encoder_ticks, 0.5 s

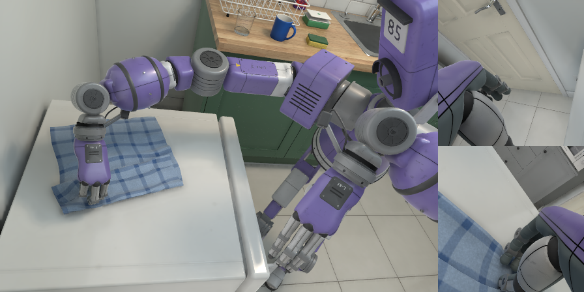R joints -55 129 78 36 135 -69 -89, 644 -436 871, 17 -9 -98, 47 88 0, 12, tips 15 33 124, 24 60 125, 6 61 125, -10 40 66. L joints 143 17 -80 97 -106 96 -102, 531 -34 1069, 0 0 -100, -100 0 0, 96, tips 15 12 123, 21 -106 124, 4 -106 125, -13 -107 122. Torso joints 319. Camera 872 -67 1510, -64 -29 -71, -59 77 23
1428,3520,2939,2458,3589,1258,1031,12,15,33,124,24,60,125,6,61,125,-10,40,66,3678,2240,1136,3154,843,3146,888,96,15,12,123,21,-106,124,4,-106,125,-13,-107,122,319

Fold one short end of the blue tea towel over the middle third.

1424,3519,2941,2460,3589,1258,1013,12,15,34,125,24,60,125,6,61,125,-10,40,66,3678,2240,1136,3154,843,3146,888,96,15,12,123,21,-106,124,4,-106,125,-13,-107,122,319
